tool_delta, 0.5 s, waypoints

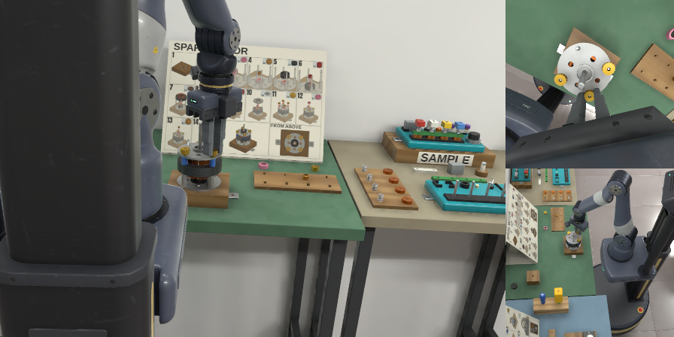R -55 369 981, 0 100 0, 66 0 75, 18. Base. Camera 491, 3 38 92, 100 -7 0

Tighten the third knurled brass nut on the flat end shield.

R500500500500500619482
